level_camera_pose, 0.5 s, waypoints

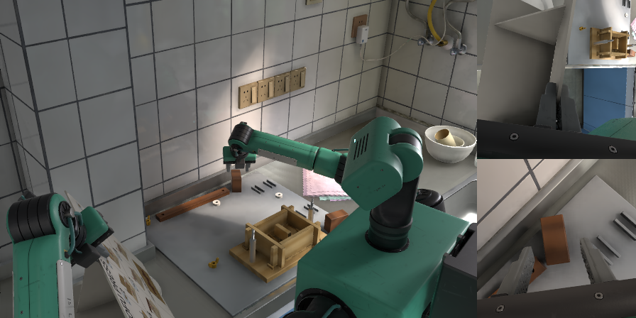R 7 942 1614, -5 85 53, 100 0 8, 56. L -246 618 744, 19 78 59, 76 -50 42, 3. Base. Camera 1048, 1 49 87, 100 -1 0
R502736654495585553600500508056 L439654436519578559576450542003 B500500500

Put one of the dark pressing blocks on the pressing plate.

R501744659495584554600501508056 L439654436519578559576450542000
